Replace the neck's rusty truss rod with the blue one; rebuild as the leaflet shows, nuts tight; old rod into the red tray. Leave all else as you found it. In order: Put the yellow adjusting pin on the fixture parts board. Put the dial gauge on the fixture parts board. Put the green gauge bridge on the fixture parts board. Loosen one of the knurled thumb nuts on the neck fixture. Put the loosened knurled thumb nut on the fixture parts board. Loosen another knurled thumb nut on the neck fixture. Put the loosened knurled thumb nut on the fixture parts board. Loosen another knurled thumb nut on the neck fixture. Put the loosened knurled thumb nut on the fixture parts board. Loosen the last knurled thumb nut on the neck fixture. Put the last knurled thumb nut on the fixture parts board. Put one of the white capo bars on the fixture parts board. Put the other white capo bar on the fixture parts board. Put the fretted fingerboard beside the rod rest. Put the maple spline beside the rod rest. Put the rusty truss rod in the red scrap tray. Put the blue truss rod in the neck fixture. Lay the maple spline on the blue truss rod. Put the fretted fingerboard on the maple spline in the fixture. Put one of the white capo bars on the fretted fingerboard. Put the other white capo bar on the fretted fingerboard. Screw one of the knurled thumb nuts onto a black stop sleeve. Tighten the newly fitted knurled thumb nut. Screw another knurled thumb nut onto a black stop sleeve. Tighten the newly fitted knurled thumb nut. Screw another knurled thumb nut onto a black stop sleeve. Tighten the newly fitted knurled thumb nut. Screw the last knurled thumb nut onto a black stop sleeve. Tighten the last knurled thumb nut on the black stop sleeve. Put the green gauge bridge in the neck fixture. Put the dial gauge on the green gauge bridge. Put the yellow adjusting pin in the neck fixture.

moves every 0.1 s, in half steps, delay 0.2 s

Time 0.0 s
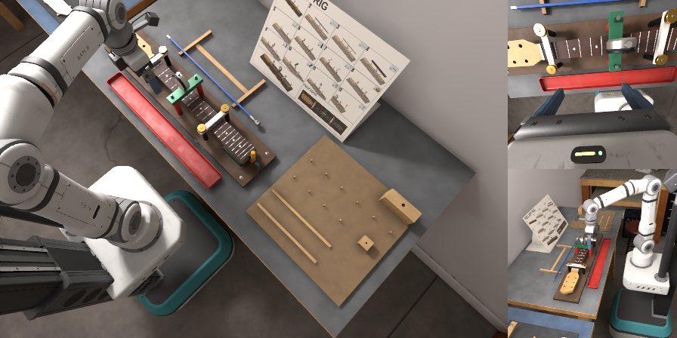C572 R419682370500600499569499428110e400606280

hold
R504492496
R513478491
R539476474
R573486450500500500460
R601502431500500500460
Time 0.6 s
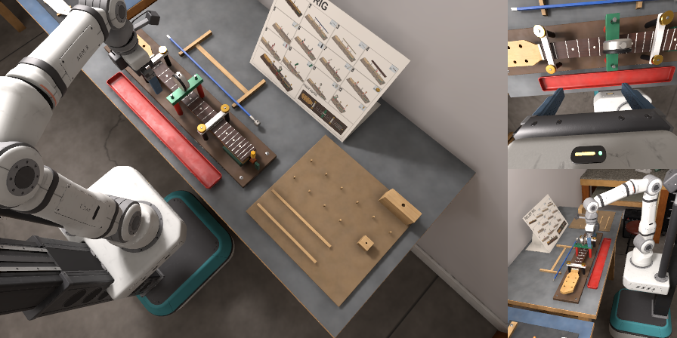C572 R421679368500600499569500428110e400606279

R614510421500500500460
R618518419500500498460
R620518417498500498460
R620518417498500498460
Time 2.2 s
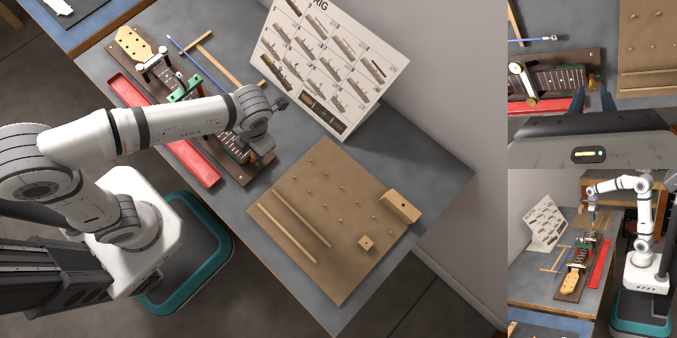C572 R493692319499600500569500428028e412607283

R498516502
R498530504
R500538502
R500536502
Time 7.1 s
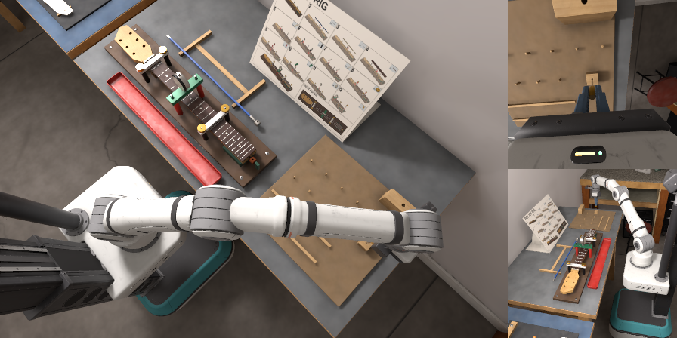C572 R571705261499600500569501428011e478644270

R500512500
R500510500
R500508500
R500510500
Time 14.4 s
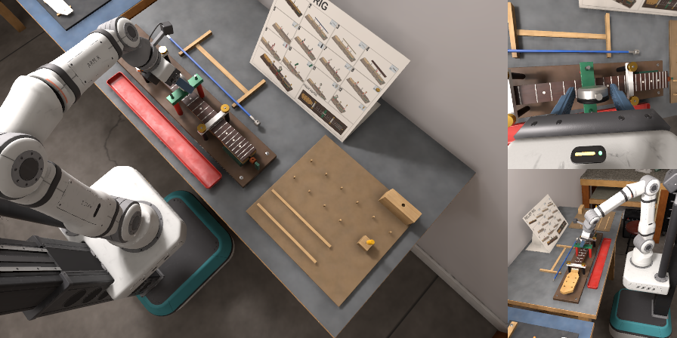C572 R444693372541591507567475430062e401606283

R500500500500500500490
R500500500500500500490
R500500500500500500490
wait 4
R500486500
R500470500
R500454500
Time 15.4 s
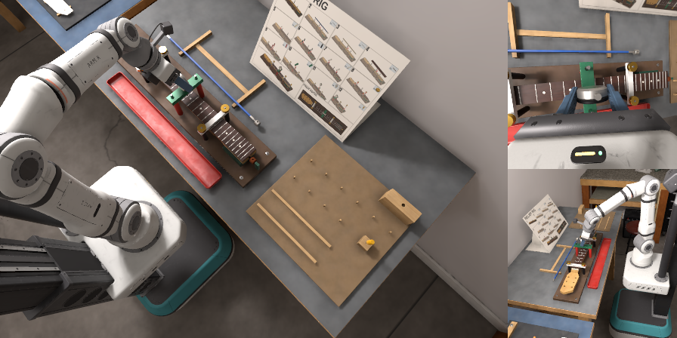C572 R444693372541591507567475430054e401606283

R500444500
R504430498
R511420493
R536432478
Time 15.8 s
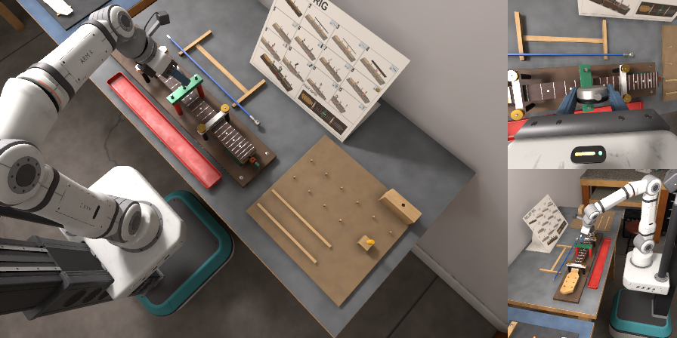C572 R444683372540591507567475430054e400606280

R566454463
R595482446
R610502438
R616512433
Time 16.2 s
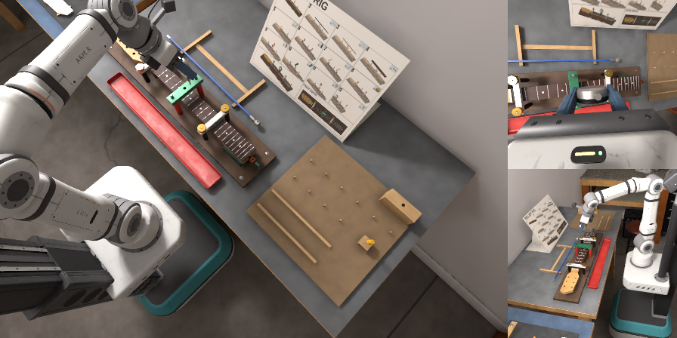C572 R453671366540591507567476430054e399606276

R618514433
R618514433
R618514433
R618514433
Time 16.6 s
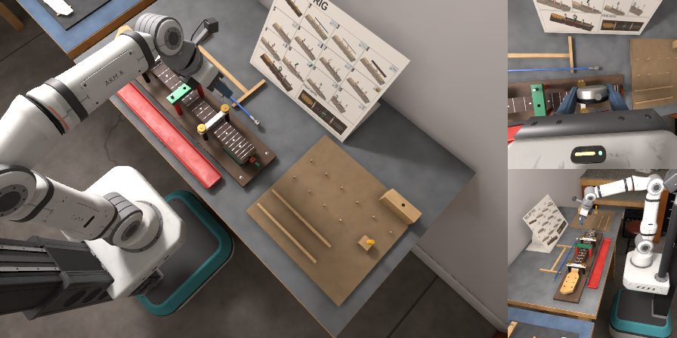C572 R477674353540592507568476430054e398606275

R618516433
R620516433
R620514433
R620514433
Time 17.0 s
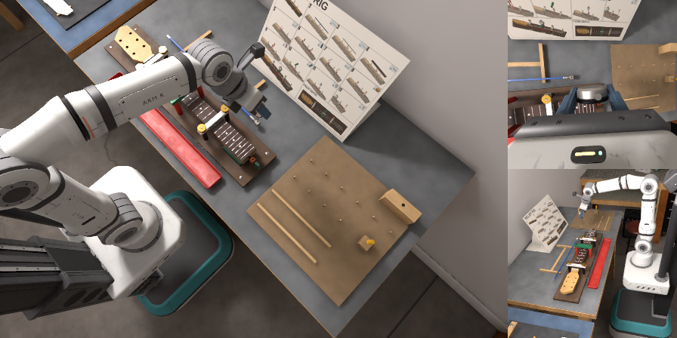C572 R501677340540592507568476430054e403606280

R618516433
R618516433
R618514433
R620514433
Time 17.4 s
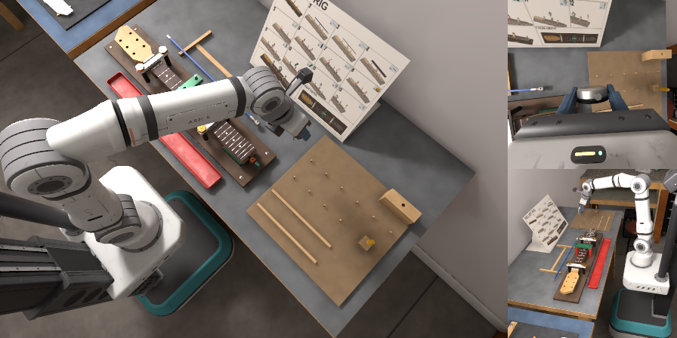C572 R525680326539592507568476430054e416608285

R620516433500500500500
R620516433
R618516433
R618516433
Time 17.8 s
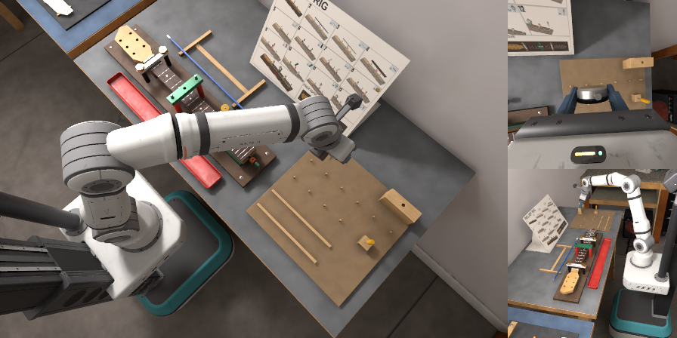C572 R549683312539592507568477430054e434613286

R620516435
R620516435
R616516435
R608520438
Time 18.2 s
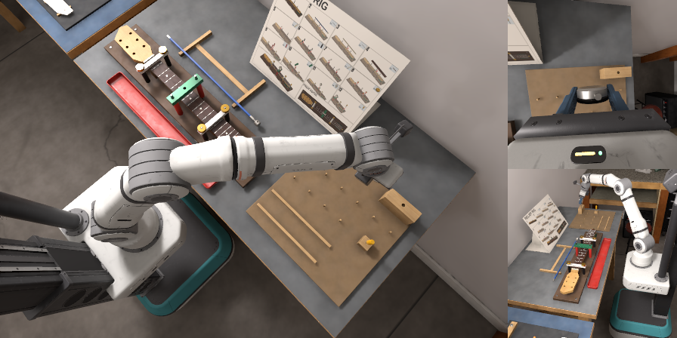C572 R573686299539592507568477430054e455623284

R595524446
R565528465
R534526482
R512514495
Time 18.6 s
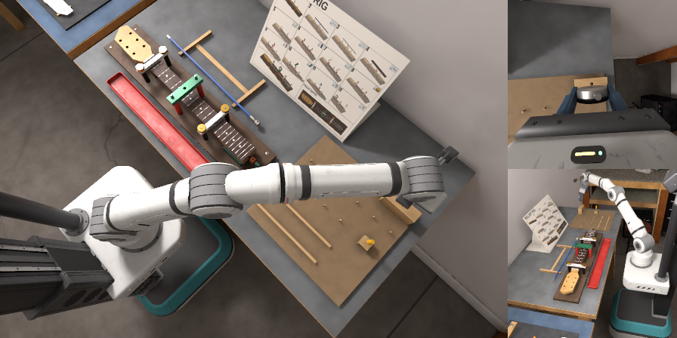C572 R594690287539592507568477430054e477642280

R504504498
hold
hold
hold
R498502500
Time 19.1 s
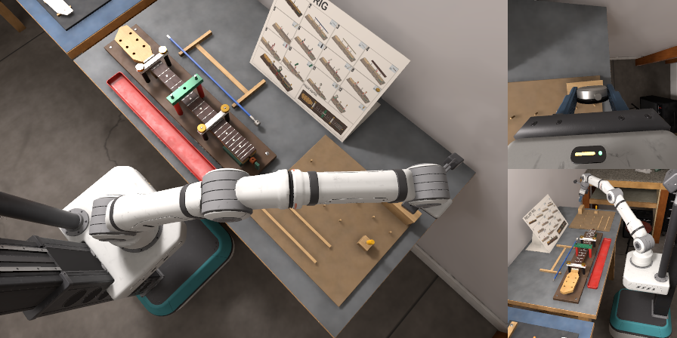C572 R597694285539592507568477430054e481648279

R498504500
R500506500
R500506498
R500508498
R500508498
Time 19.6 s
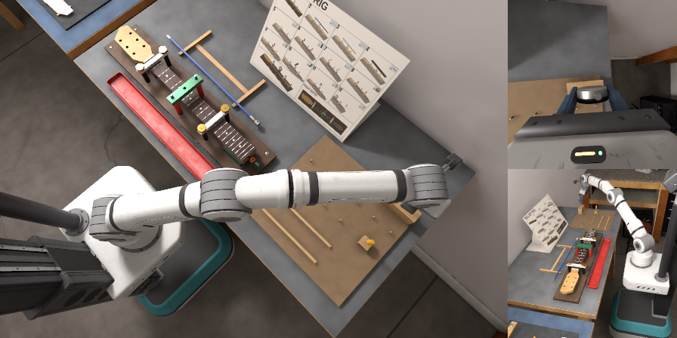C572 R597694285539592507568477430054e481648279

R500508500
R500510500
R498510500
R498510500
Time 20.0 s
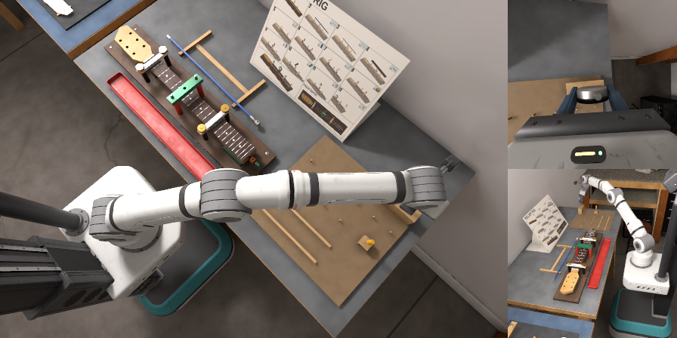C572 R597696285539592507568477430054e481648279

R500508500
R500508500
R500510500
R498510500
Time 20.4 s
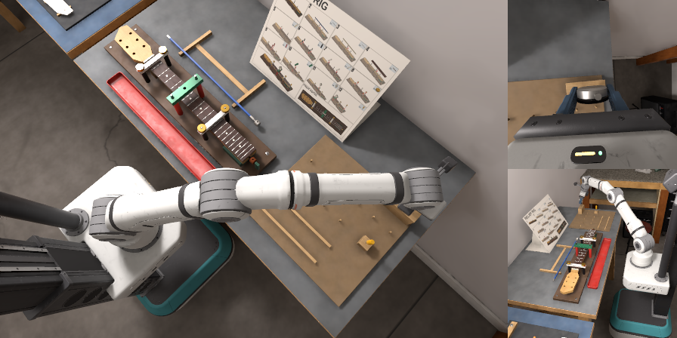C572 R597699285539592507568477430054e481648279

R498510500
R500510500
R500508500
R500510500
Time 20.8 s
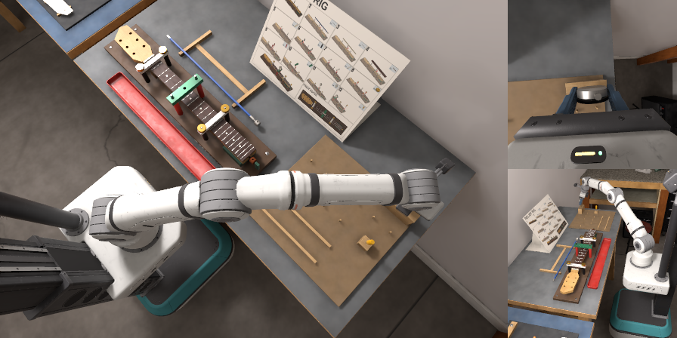C572 R597701285539592507568477430054e481647279

R500510500
R500510500
R500510498
R498508498
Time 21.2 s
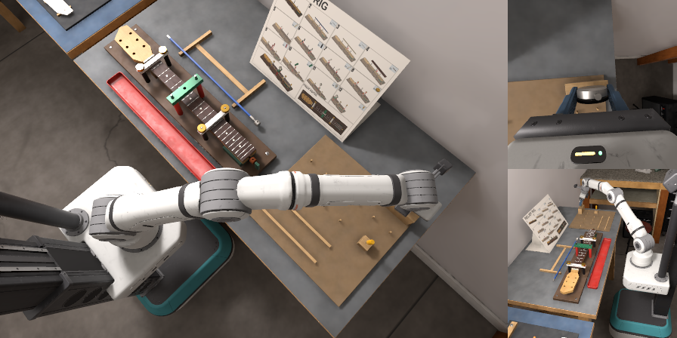C572 R597703285539592507568477430054e481648279

R498508500
R500508500
R500506500
hold
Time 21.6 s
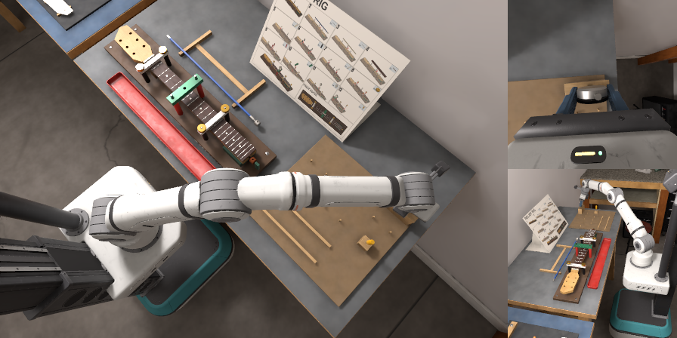C572 R597705285539592507568477430054e481647279

hold
hold
R500500500500500500525
hold
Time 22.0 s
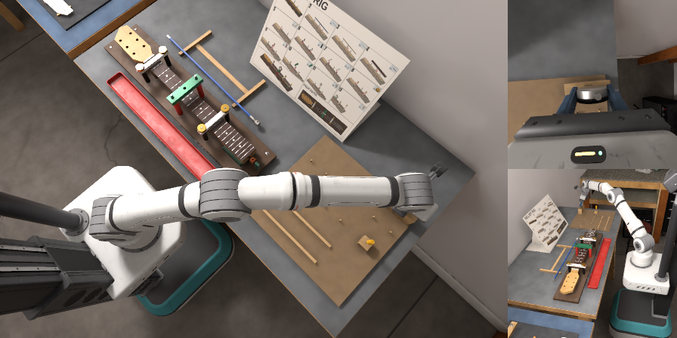C572 R597706285539592507568477430054e481648279

R500498500
hold
hold
hold
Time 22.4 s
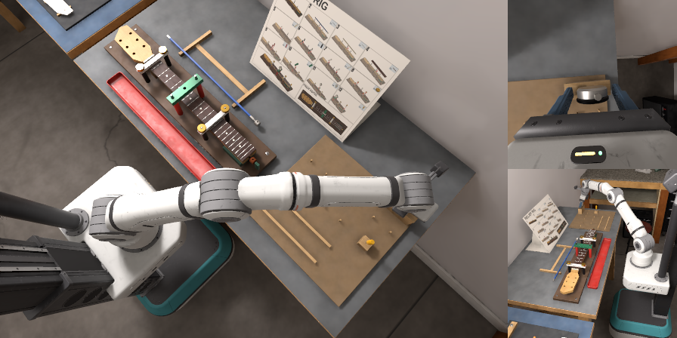C572 R597706285539592507568477430078e481648279

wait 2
R498484500
R498464500
R500432500
R498412500
R483414510500500502500
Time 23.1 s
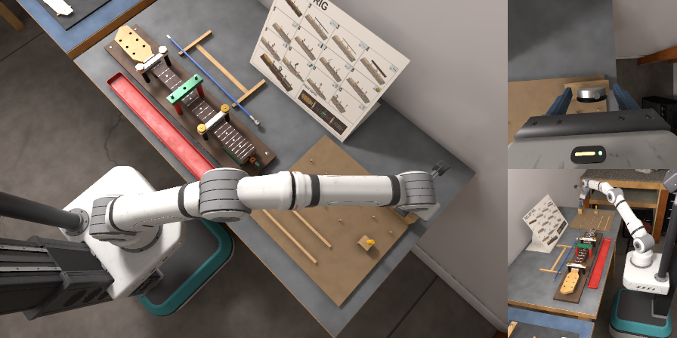C572 R597703285539592507568477430079e481647279

R460432522500500504464
R428460542499500506500
R399484557499500508500
R380498567499500508500
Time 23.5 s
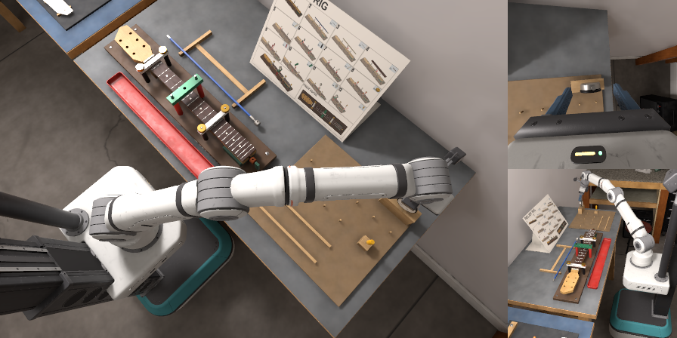C572 R594687287538592507568478430079e479645280

R376502567499502510500
R379504569499502510500
R379506569499502510500
R377506569497500510500
